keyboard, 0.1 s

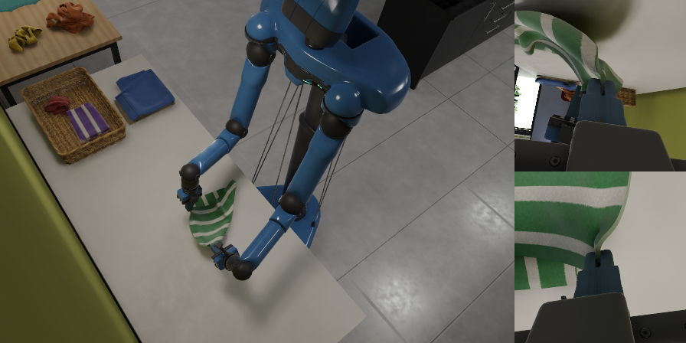R -164 1649 899, -6 99 -15, -79 -14 -59, 3. L -43 1630 704, -48 61 62, -79 0 -61, 3. Base. Camera 2554, 7 83 55, 100 -8 0

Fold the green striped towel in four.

R> a7 r19 k2 j2 x2 L> a5 r17 k1 j3 x2
